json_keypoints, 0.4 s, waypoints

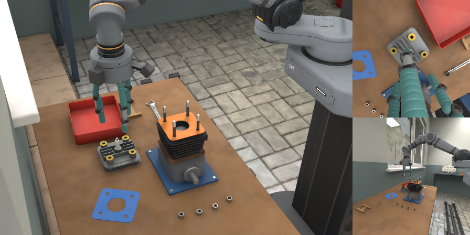R 648 -75 139, 0 0 -100, 11 -99 0, 69. Base. Camera 863 844 852, -30 -74 -61, -92 38 0
{"arm": {"points": [648.4, -75.4, 259.3, 643.7, -31.0, 139.4, 653.1, -119.4, 139.3]}, "base": [0.0, 0.0, 0.000]}

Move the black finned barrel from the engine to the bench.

{"arm": {"points": [618.6, -54.0, 332.5, 592.5, 14.2, 212.3, 644.1, -123.2, 212.7]}}
